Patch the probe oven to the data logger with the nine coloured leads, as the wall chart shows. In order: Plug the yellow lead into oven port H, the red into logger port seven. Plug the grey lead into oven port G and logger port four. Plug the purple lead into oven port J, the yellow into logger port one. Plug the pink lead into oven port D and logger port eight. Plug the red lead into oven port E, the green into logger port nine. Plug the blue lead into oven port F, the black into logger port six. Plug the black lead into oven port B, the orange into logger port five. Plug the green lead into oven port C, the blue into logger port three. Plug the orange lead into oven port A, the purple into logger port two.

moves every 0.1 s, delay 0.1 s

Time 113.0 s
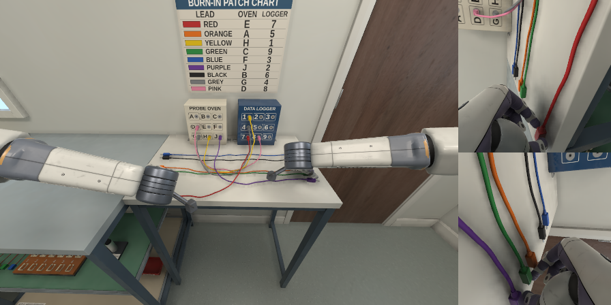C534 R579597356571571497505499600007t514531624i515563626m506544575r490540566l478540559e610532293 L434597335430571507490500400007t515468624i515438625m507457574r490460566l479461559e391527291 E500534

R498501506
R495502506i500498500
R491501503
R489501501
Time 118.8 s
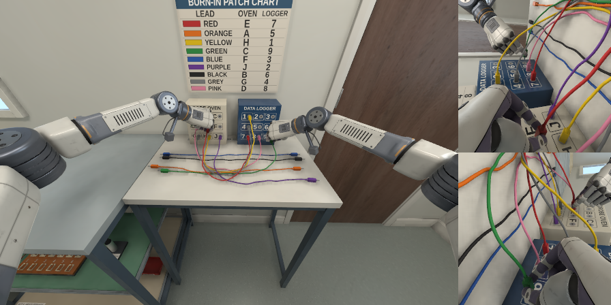C534 R549586400498571570400500497001t516536624i516558626m507545562r490543556l478542551e610552297 L476574401505570571400500507000t516464624i516443625m507455563r490457556l478458551e403544305 E500534

R500500503 L500500503
R501501506 L499500506
R501501507 L499501508
R501501506 L500501507
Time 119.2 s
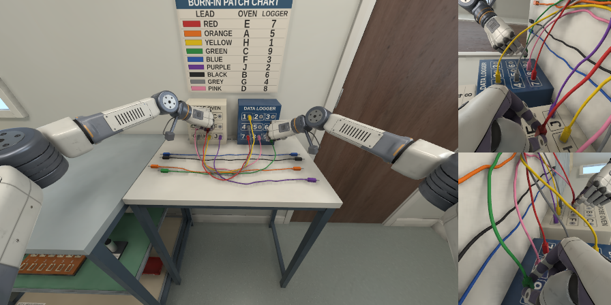C534 R549586401498571570400500497001t516536624i516558626m507545563r490543557l478541551e610553298 L476574402505570571400500507000t516464624i516443625m507455563r490457556l478458551e404544305 E500534

R500500505 L500500505t502483494
R500500504 L500499504
R500500504 L500499504
R500500503 L500500504
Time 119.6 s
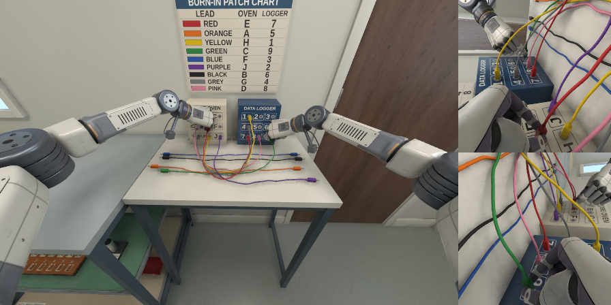C534 R549586403498571570400500497001t516536624i516558626m507545563r490543557l478541551e608553299 L476574404505570571400500507000t516464624i516443625m507455563r490457556l478458551e406545307 E500534

R500500503t499508498
Rt499509497
Rt499511497i502490497r500500499
Rt500512496i502488496l500501500
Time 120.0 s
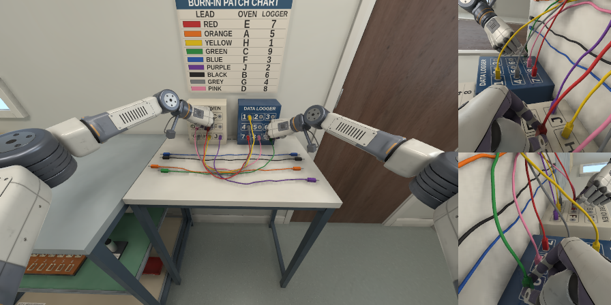C534 R549586404498571570400500497001t517536624i516558626m507545563r490543557l478541551e607553300 L476574405505570571400500508000t517464624i516443625m507455563r490457556l478458551e406545307 E500534

Rt500514495i503486495m500500499
Rt501523491i504476490m500500501r500500501l501500501 Lt500483494
R500501503t503534483i507465481
R500501504t503536481i507463479m499500500l501500500
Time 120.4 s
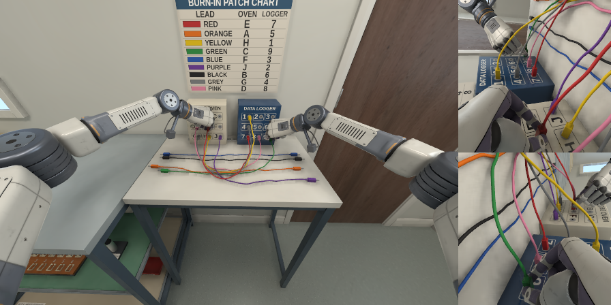C534 R549586404498571570400500497000t517537624i517558626m507545563r490543556l478542551e607553300 L476574405505570571400500508000t517464624i516443625m507455563r490457556l478458551e406545307 E500534

R500502505i507463478m500500499r500501499
hold
R501502504
hold
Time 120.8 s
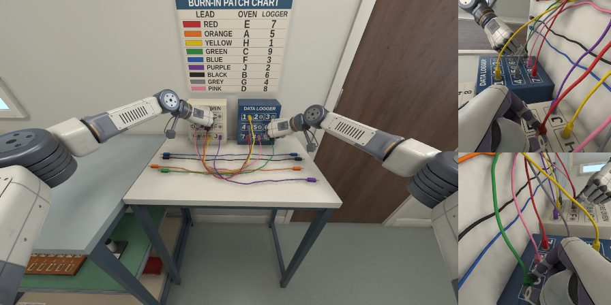C534 R549586405498571570400500497000t516538624i516558626m507545563r490543556l479542551e607554300 L476574405505570571400500508000t516464624i516443625m507455563r490457556l478458551e406545307 E500534

hold
R500501499t502530485i506468483
R500501495t501526488i505471486
R500500493t501522491i504476489m500500499
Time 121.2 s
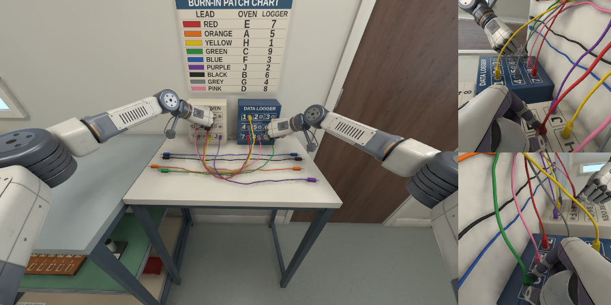C534 R549586405498571571400500497000t516538624i516558626m507545563r490543556l479542551e607554300 L476574405505570571400500508000t516464624i516443625m507455563r490457556l478458551e406545307 E500534

R499500492500499500500t502520492i504477490
Rt502517494i503480492
R500501499t501510497i501487496r499500499l500500499
Rt501508498i501490497 L500501502
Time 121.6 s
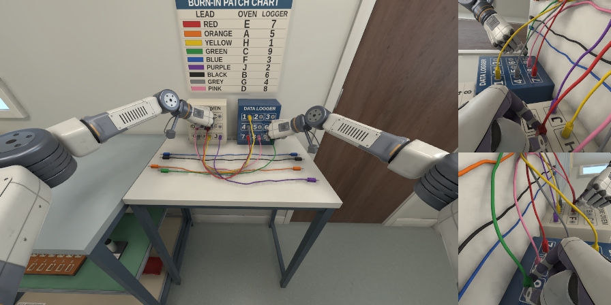C534 R549586402498571571400500497000t515537624i516558626m507545562r490543556l479542551e609553299 L476574405505570571400500508000t516464624i516443625m507455563r490457556l478458551e406545307 E500534

hold
R500500500t502509497i502491497
R500501500t502509497m500500501l500500501
R501501499r500500501
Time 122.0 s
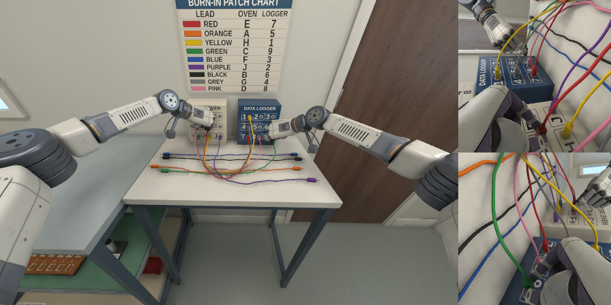C534 R549586402498571571400500497001t515536624i516558626m507545562r490543555l478542550e609553298 L476574405505570571400500508000t516464624i516443625m507455563r490457556l478458551e406545307 E500534

R501502500i501491497
R501502502 Lt500484494i503517493
R500501505
R500500505
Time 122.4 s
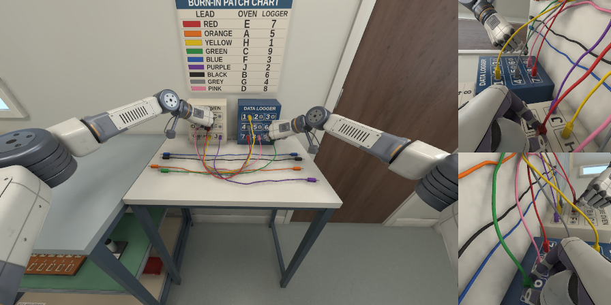C534 R549586402498571571400500497001t515536624i516558626m507545563r490543556l478542551e609554298 L476574405505570571400500508000t516464624i516443625m507455563r490457556l478458551e406545307 E500534

R500500504
R500501503
R500501503
hold
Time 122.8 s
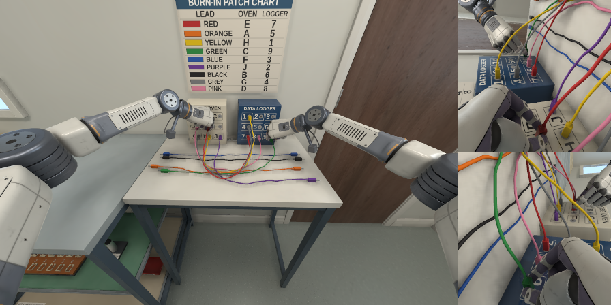C534 R549586404498571571400500497001t515536624i516558626m507545563r490543556l478542551e608554299 L476574405505570571400500507000t516464624i517443625m507455563r490457556l478458551e406545307 E500534

hold
Rt501511496i502489496
Rt501512496i502487496
Rt501517494i502483493 Lt500480492i502520491
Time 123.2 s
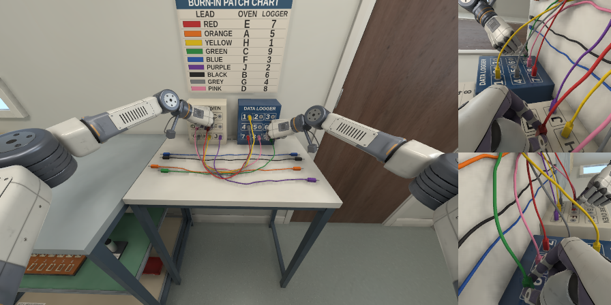C534 R549586404498571571400500497000t516536624i516558626m507545563r490543556l478542551e608554300 L476574405505570571400500507000t516464624i517443625m507455563r490457556l478458551e406545307 E500534

R500500503i503481493 L499501503t502470486i505529484
R500500504500499500500t502522491i504478490 L499501504500501500500t502468485i505531483
R500501506t503525489i505475488r500500499 L498501506
R500502506500499500500t503528487i503472486 L499501506500501500500i506531483
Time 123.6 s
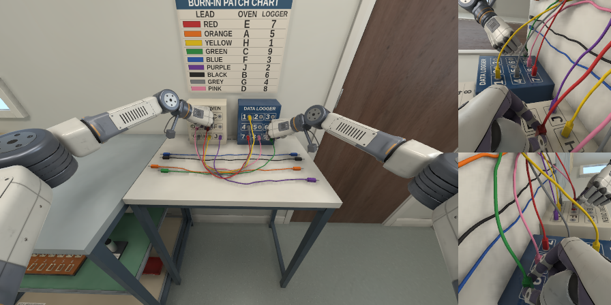C534 R549586404497571571400500496000t516537624i518557626m507545563r490543556l478542551e607554300 L476574405506570571400500508000t515464624i516443625m507455563r490457556l478458551e406545307 E500534

R500501507500499500500t504531485i504469484 L499501506500502500500
R501502507500498500500t504532484i506468483 L499503507
L499503507
hold
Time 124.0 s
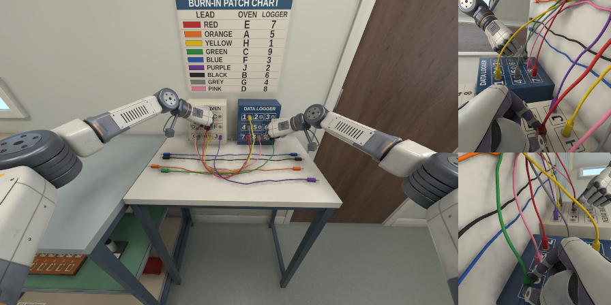C534 R549586406496571570400500494000t516537624i516558626m507545563r490543556l478542551e606555302 L476574406507571570401500510000t516463624i517443625m507455563r490457556l478458551e408546309 E500534

R501502505
hold
hold
R501502504t501516494i503482493 L499502505t501483494i502517493
R501502502t500499500i500499500 L499503503t500499500i500501500e499498500
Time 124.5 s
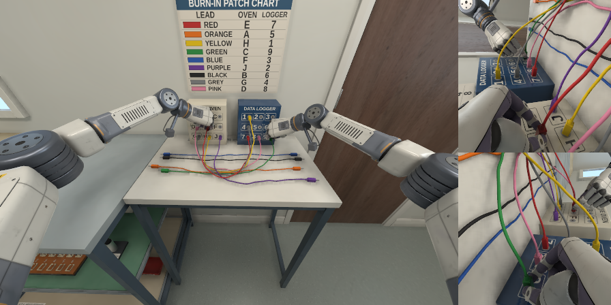C534 R549586406495571570400500494000t516538624i516558626m507545563r490543556l478542551e605555302 L476574407507571570401500510000t516463624i517443625m507455563r490457556l478458551e408547309 E500534

R500503498500501500500t500498500i500502500 L499503500t500502500i500498500e496497498
R499503494t500496500i499504500 L500503496500499500500t500504500i501496500e493494495
R498503491500501500500t500495500i499504499m500500502r500499502l500500501 L501503491500499500500t500504500e492496496
R497501488500501500500t499495500m500501504r501497503l501498505 L502501488500498500500i500498500
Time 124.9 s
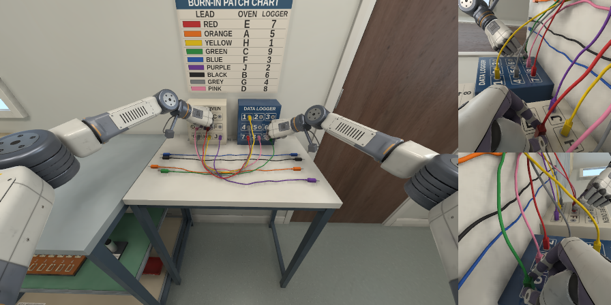C534 R549587404496571570400500495003t516535624i516561626m507545563r490543556l478542551e607555300 L476575405507571570400500510004t516466624i516440625m507455563r490457556l478458551e406545307 E500534

R497500488500502500500m500500505r500499505l501499503 L502500488m500501504r500501502l501502502
R497501490t499499501m499498507r500499503l501498505e508493492 L502501490500499500500t499501500i499499500m500502507r500502506l500501503
R499501494r500500502l501499504e505495495 L501502494t499501500i499499500m499500505r500500505l501502505
Rm500499504r500500502 Li499499500m499500503r500501503l500501504
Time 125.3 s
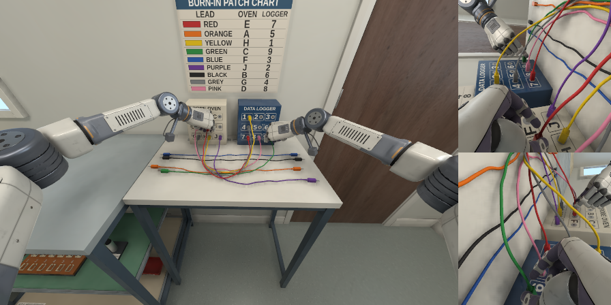C534 R548587400498571571400500497009t515530624i515564625m507544569r490541560l478540555e610553297 L476575401506571571400500508007t516469624i516438625m507457567r490459559l478459553e403544305 E500534

Ri500499500m500500502r500500502 Lm500500502r500500502
Rm500500502r500500502l500500502 Lm500500502r500500502l500500502
Rr500500502l500500501 Lm500500502r500500502
Rt500506500i500495500r500500503 Lt500495500i501505500m500500504r500501503l501501503
hold
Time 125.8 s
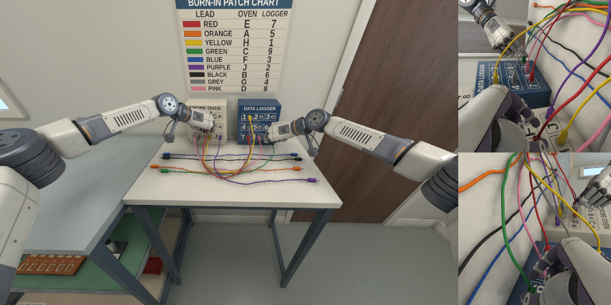C534 R548587399498571571400500497008t515530625i516563625m506543574r490541564l479539559e611553297 L476575400505571571400500508008t515469624i515437626m506457571r490459564l478460558e403544305 E500534

Rt500506500i500495500 Lt500495500i501506500
Rt500504499i500496499 Lt500497499i500504499
Rt501511496i502489496m500500498r500500498l500500498 Lt501488496i502512496m500500498r500500498l500499498
Rt502517494i503484494m500500497r500500497l501500497 Lt502480493i503519492m500500497r500500497l501500497
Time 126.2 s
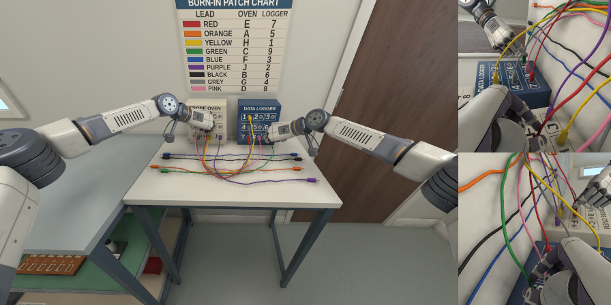C534 R548587399498571571400500497000t515537624i516557625m506543574r490541566l479539559e611553297 L476575400505571571400500508000t515463624i516444625m506457574r490460566l479461560e403544305 E500534

Rt501511496i502490497m500500497 Lt501484494i502515494m500500497r500500497l501500497
Rt501512496i502490497m500500497r500500497l501501497 Lm500500497r500500497l501499497
Rm500500497r500500497 Lt501487495i502513495m500500497r500500497l501500497
Rt501511496i501492497m500500497l500500498 Li502512495m500500497r500500497l500500498
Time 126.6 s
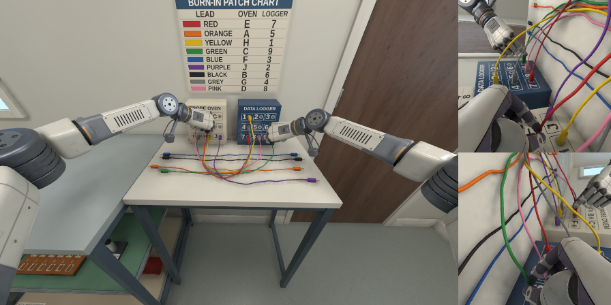C534 R548587399498571571400500497000t516538624i517554625m506543570r490541562l479540556e611553297 L476576400505571571400500508000t515461623i516447624m507457570r490460562l479460556e403544305 E500534

R500500501t500509497i500493498m500500497r500500497l500500498 L500499501t501489496i502511496m500500497r500499497l500500498
R501500503t500508498i500495498m500500497l500500498 L500499503t501490497i502510497m500500497r500499497l500500498
R501499505500499500500t500507498i500496498m500500497r500501497l500501498 L499499505t501491497i502509497m500500497l500499498
R502499507t500506499i500497499m500501498r499501499 L499500508500501500500i501508497m500500497r500499498
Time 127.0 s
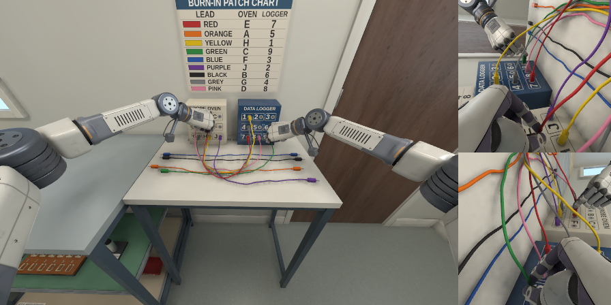C534 R548587400497571570400500496000t516538624i517554625m506543566r490541559l479540553e611553297 L477575401506571571400500508000t516462624i517447625m507456566r490459558l479461553e403544305 E500534

R502501509500499500500t500504499i500498500m500501500l500501500 L498500510500502500500t500492498i500506498l500499499
R502502512500499500500t499505499i500496499m500500502r500501501l500500501 L498502512t500494498i500504498m500499498r500499499l500499499
R502503512500498500500t498503499i501496499r500500502l500500502 L497502514501501500500t499495499i500504499m500499500l500499500
R502502513m500500503r500500502l501499502 L498503514500501500500t498496499i501504499m500500501r500499501l500500501
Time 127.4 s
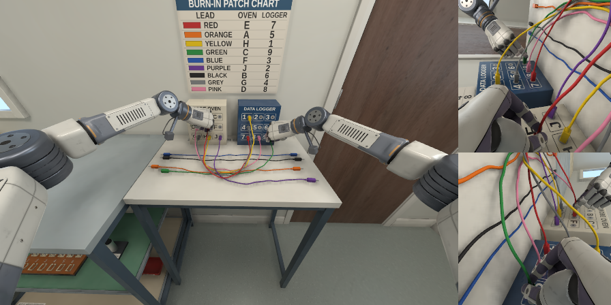C534 R548587402496571570400500494000t519539624i516557626m506544566r490542558l478541553e609554299 L476575403507571570401500510000t518462624i516445625m507456564r490458557l478459551e405545307 E500534

R503502515501499500500t496502499i501497499r500499502l501499502 L498502514500501500500t497496499m500500502
R503503517i500497499m500500503r500500502l501499502 L498503516501501500500t496496499m500500502r500500502l501500502
R503504517501500500500t494501500r500500502 L497504517501501500500t495497499i500503499m500500502l501500502
Rt494502499m500500502r500500502l500500502 Lt494498499m500500502r500501502
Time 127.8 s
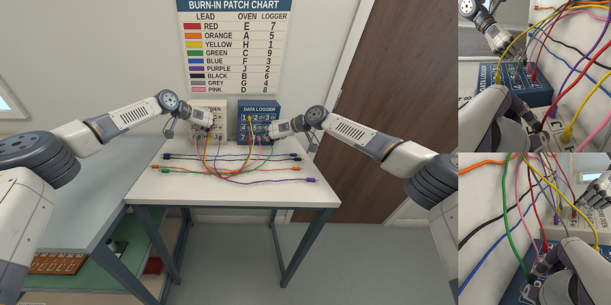C534 R549587405494571570400500492000t522539624i517558626m506544569r490541561l479540556e607555302 L476574405509571570401500513000t521462624i517445626m507456566r490458558l479459553e407547309 E500534

R501505510t492504499i500493498r500500501l500500501 L498504512i499503499m500501503r500501502l500501502
Rm500500499r500500499l500500499 Lr500501502
Rt492505499i501491498m500500498 Lt492496499i501509497m500500501
R500505508m500500497r500501498l500501498 L499503508t493494499i502510497m500499498r499499499l500499499
R500503504r500501498l500501498 L500502504i502511496m500500497r499499497l501499498
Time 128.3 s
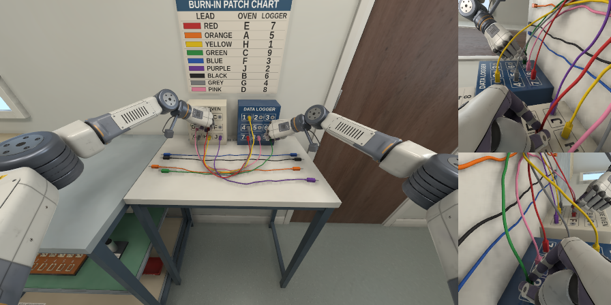C534 R549586405494571570400500492000t524540624i515559626m507544569r490541562l479540556e606555302 L476575406509571570401500513000t524461623i516442626m507457569r490459561l478460555e408547309 E500534

R500501501t491503499i501493497 L501501500m500500497
R501501500i501494498 L501500500i501510497m500500497r500499497l500499498
Rt492502499m500500501r500499501l501499501 Lt493495499i501508498
R501500502i501495499m500500502r500499502l501499502 Lt494496498i501506498m499500500r500499500
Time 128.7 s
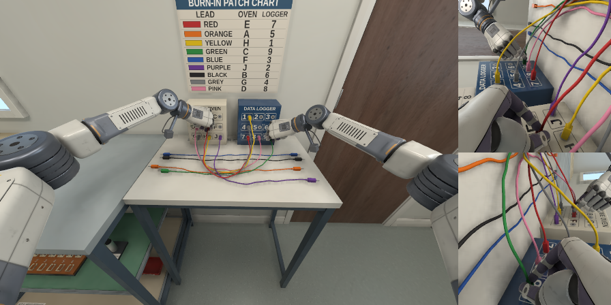C534 R549586403495571570400500492000t522539624i516559626m507544568r490542560l478541554e608555300 L476574404509571570401500513000t522462624i516443626m507456565r490458558l479459553e406546307 E500534

Lt494496499m500500502r500501502l501501501
Rm500500502r500500502l500500502 Lt494497499i501505499m500500503r500501503l501501502
R500501501500500500500t494502500 L500501501500500500500m500500503r500501503l501501503
Lm500500503l500501502
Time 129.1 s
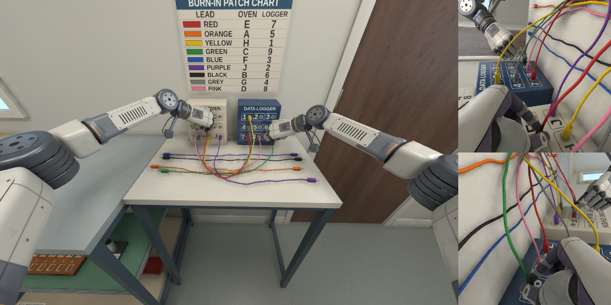C534 R549586403495571570400500492000t521539624i516559626m507544570r490541562l479540556e608555300 L476574404509571570401500513000t522463625i516443626m507456566r490458559l479459554e406546307 E500534

Lr500501502l500501502
Rm500500501 Lm500500502
Rt495503499
Rt495501499i500497499r500500501 Lt495498499i500503499r500500501
Rt495497499i500500499m500500502r500500502l500500501 Lt495502499i500499499m500500502r500500502l500500502
Rt495494499i499503499l500500502 Lt495505500i500495499m500500504l501501502
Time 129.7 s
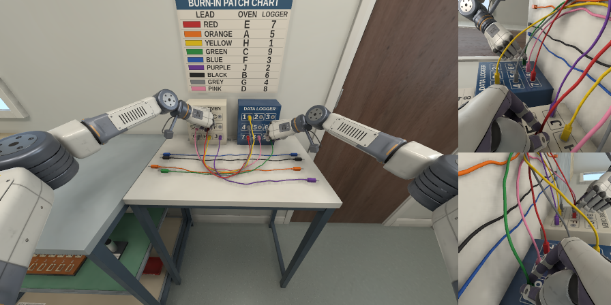C534 R549587403494571570400500492000t520538625i516558626m507544571r490541563l479540557e608555300 L476575404509571570401500513000t520463625i516444626m506456570r490459562l478460557e406546307 E500534

Rt495494500i499504499m500500502r500500502 Lt495505500i499494499m500500502r500500502l501501502
Rt497495500 Lt495504500i499495500m500500502r500500502l500500502
Rt499498500i500502500m500500501r500499501l500499501
R501495497 L499496497t500501500i500499500
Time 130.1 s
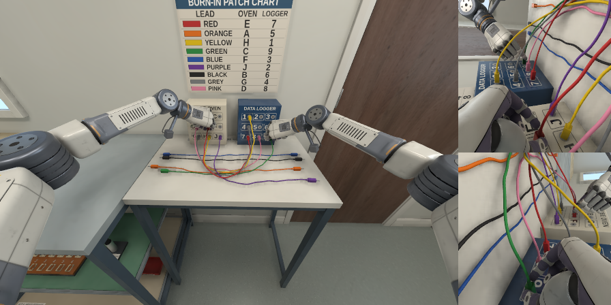C534 R549587403495571570400500492007t515531624i515562625m507544574r490541565l478540559e608555299 L476575404509571570401500513007t515469624i515438625m507456574r490460565l479461559e406546307 E500534

R502488493 L498491493
R502480489500505500500 L497487488500494500500t501500500
R500475486500513500500 L496485484500486500500
R500470487500518500500 L493483482500481500500
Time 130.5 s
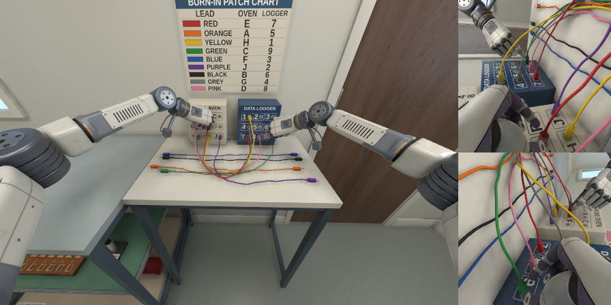C534 R550581400498571570400500497007t515531624i516562625m507544574r490540566l478539560e610553297 L475571401505571570400500507008t515469624i516438625m507456574r490459566l478461560e404544305 E500534

R500466489501520500500e506463487 L488484482500480499500e486463480
R501465492500520500500e501461489 L483489485500480499500
R500465493500520500500e496463492 L478495489500480500500
R501464494500520500500e493466493 L474500493500479500500
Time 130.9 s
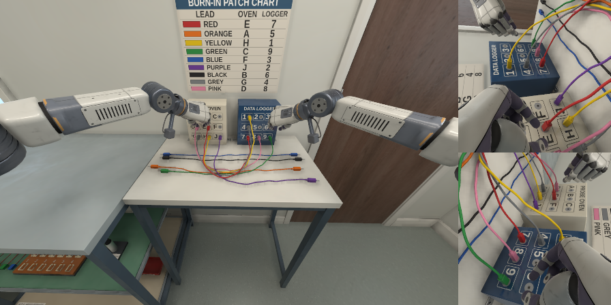C534 R551568396517571569403500524007t515531624i516562625m507544574r490540566l478539560e613539293 L469566394486570570402500480007t515469624i516438625m507456574r490459566l478461560e398531298 E500534

R503465493500521500500 L473503495500479500500
R510472489500521501500 L474504496499480500500
R518482485500520500500 L474504497499480500500
R525494483500520500500 L474505498500479500500
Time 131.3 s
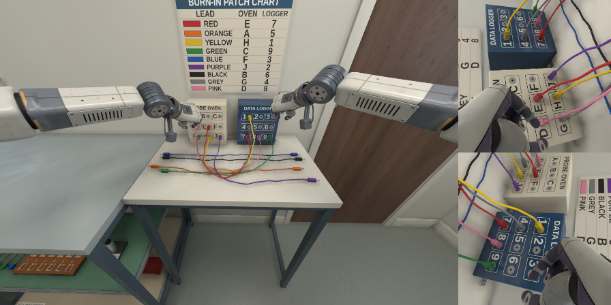C534 R554555392535570562413500550007t515531624i516562625m507544574r490540566l478539560e610527290 L458567392467571563411500454007t515469624i516438625m507456574r490459566l478461560e396523293 E500534

R527504482499520500500 L474505498500479500500
R526512483499521500500e508495489 L473506498500479500500
R524517484500520500500e506497492 L473507498500479500500
R519524488500520500500 L475509498500480500500
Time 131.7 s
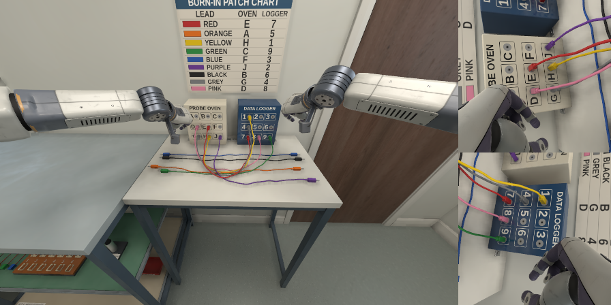C534 R565557384551571549431500572007t515531624i516562625m507544574r490540566l478539560e613524285 L446569391451571551428500430007t515469624i516438625m507456574r490459566l478461560e395522292 E500534

R514530492500520500500 L476512499500480500500
R507535497500520500500 L479517500500480500500e509501507
R503537499500520500500 L482522500500479500500
R502535500500520500500e481505521 L488524500499480501500
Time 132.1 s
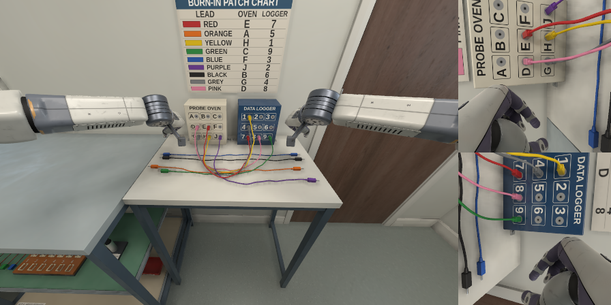C534 R571569381562571534453500588007t515531624i516562625m507544574r490540566l478539560e613525286 L437574390439571535450501413007t515469624i516438625m507456574r490459566l478461560e397522293 E500534

R502533500500521500500e478504522 L491524501499480501500
R502529501500520500500e476504522 L494521502500480500500
R501524501499520500500 L495519501500479500500
R501518501499520500500 L497515501500480500500
